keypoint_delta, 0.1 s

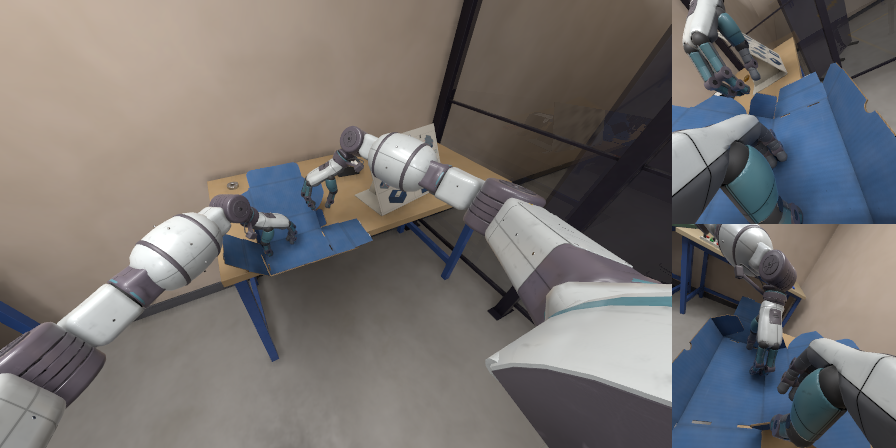R -58 531 706, -4 100 -3, -100 -4 -6, 32, tips 22 32 153, 30 84 155, 6 85 155. L -202 642 603, -1 100 1, -72 0 -70, 69, tips 21 -13 154, 30 -102 155, 6 -102 154. Base. Head -25 42. Camera 665, 0 67 75, 100 0 0

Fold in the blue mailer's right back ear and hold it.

R494507509512498518507502492t500500500i500500500m500500500 L499523499510501509489501489t501492500i500499500m500500501 B500500500
